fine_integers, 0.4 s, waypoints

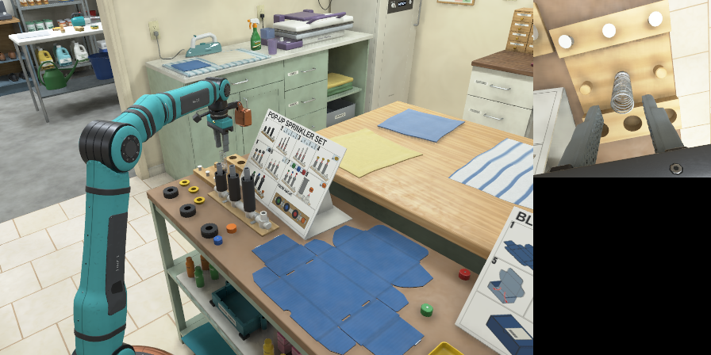R 827 110 120, 0 0 -100, 38 92 0, 42. Base. Camera -327 -784 793, 74 45 -49, 50 -87 -4
82725,11001,11970,-6106,-30790,2,4205,0,0,0

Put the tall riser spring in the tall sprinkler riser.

82690,11017,10612,-6096,-30784,3,4205,-2,-1,2
